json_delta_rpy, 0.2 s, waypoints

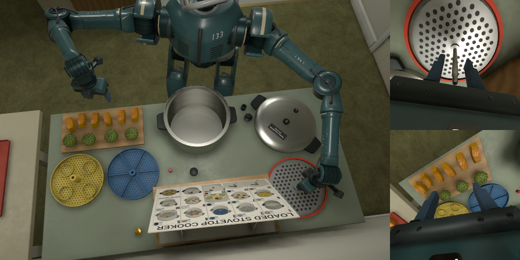R 359 -360 1021, 0 -1 -100, 1 100 -1, 70. L 555 479 871, 0 0 -100, 69 -72 0, 40. Base. Camera 777 60 1962, -34 -4 -94, -13 99 1

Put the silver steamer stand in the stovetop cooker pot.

{"left": {"position": {"x": -0.1, "y": 0.0, "z": 0.0}, "grip": 0.00}, "base": {"forward": -0.1, "left": -0.2, "turn_left": 0.0}}
